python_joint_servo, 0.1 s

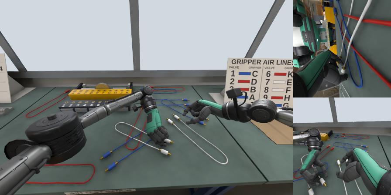R joints 79 87 -74 124 91 -31 47, 499 -194 96, 0 67 -75, 100 1 1, 17, tips 15 24 124, 15 70 125, 7 43 74, -10 41 66, -22 40 59. L joints 87 1 -84 47 129 -105 -170, 454 -100 12, -29 -69 -67, 92 -39 0, 17, tips 14 -24 125, 15 -69 125, 7 -44 75, -10 -40 66, -21 -39 60. Torso joints 168. Base. Camera 193 -4 425, 81 -4 -58, -4 -100 1
right.servo_j([1.380, 1.515, -1.293, 2.168, 1.596, -0.535, 0.820])
right.gripper.move(0.017)
right.move_thumb(0.015, 0.024, 0.124)
right.move_index(0.015, 0.070, 0.125)
right.move_middle(0.007, 0.043, 0.074)
right.move_ring(-0.010, 0.041, 0.066)
right.move_little(-0.022, 0.040, 0.059)
left.servo_j([1.518, 0.017, -1.465, 0.815, 2.243, -1.833, -2.967])
left.gripper.move(0.017)
left.move_thumb(0.014, -0.024, 0.125)
left.move_index(0.015, -0.069, 0.125)
left.move_middle(0.007, -0.044, 0.075)
left.move_ring(-0.010, -0.040, 0.066)
left.move_little(-0.021, -0.039, 0.060)
torso.move(0.168)
base.move(0.000, 0.000, 0.000)

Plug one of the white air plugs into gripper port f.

right.servo_j([1.380, 1.514, -1.293, 2.166, 1.598, -0.536, 0.818])
right.move_thumb(0.015, 0.025, 0.124)
right.move_middle(0.006, 0.044, 0.074)
right.move_little(-0.021, 0.040, 0.059)
left.servo_j([1.518, 0.015, -1.467, 0.812, 2.240, -1.832, -2.967])
left.gripper.move(0.009)
left.move_thumb(0.015, -0.030, 0.125)
left.move_index(0.015, -0.064, 0.125)
